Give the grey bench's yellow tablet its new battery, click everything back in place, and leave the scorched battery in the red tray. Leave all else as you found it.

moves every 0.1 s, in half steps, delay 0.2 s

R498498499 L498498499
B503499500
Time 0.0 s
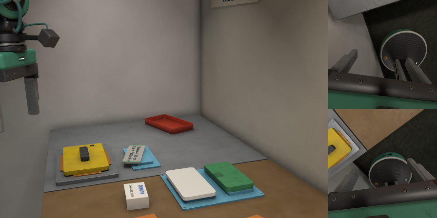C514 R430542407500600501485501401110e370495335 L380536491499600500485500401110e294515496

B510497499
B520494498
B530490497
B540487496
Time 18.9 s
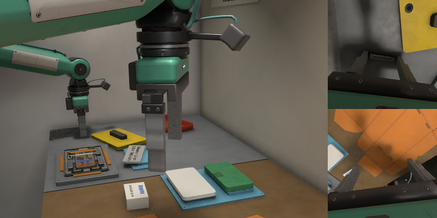C514 R500542362500600501480501402110e436495294 L429588527500600499528499404064e355502480

L498484499
L499474494
L508462479
L516458457
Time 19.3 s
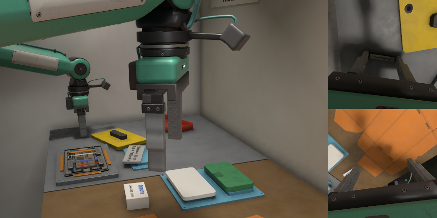C514 R500542362500600501480501402110e436495294 L429586527500600499528499404062e354502480

L528472431
L536488410
L542496402e514526453
L542498402e518528451
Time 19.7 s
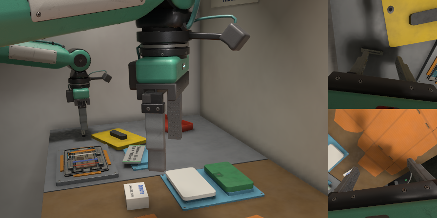C514 R500542362500600501480501402110e436495294 L433579518500600500528500404062e353502477

L542498404
L542498404
L540498403
L539500405
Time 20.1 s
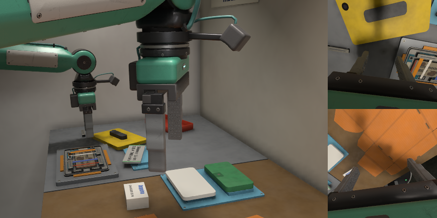C514 R500542362500600501480501402110e436495294 L442579497500600500528500404062e356508467

L535506417
L527512436
L514518463
L503520490
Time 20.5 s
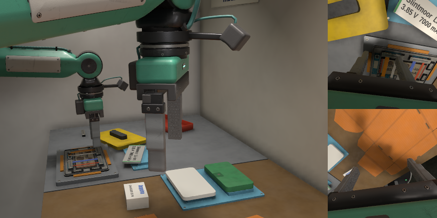C514 R500542362500600501480501402110e436495294 L450580478500600500528500404062e360512458

L497514500
L497504500
hold
L498500499500500500478
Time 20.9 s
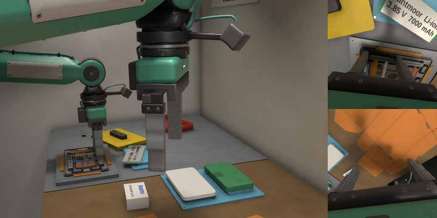C514 R500542362500600501480501402110e436495294 L452583473500600500528500404062e362513456

hold
hold
hold
hold
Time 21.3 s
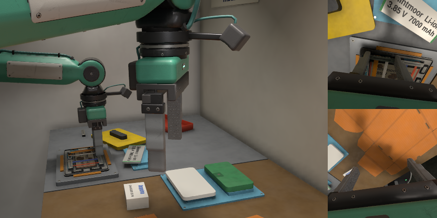C514 R500542362500600501480501402110e436495294 L452584474500600500528500404055e362513456

hold
L498490499
L498480499
L498466499
L497462500
L491468513
L482476529
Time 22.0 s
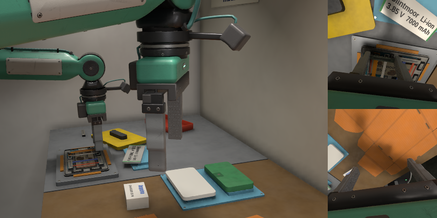C514 R500542362500600501480501402110e436495294 L452579473500600500528500404055e362513456

L469486554
L457494577
L448498589
L447498590e471476533
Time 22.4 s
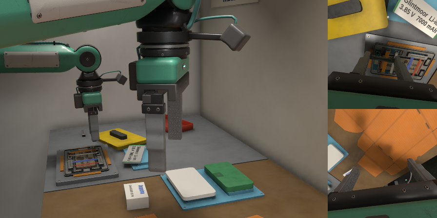C514 R500542362500600501480501402110e436495294 L448575482500600500528500404055e359511459

L447498590
L447500590
L447500590
L450500590
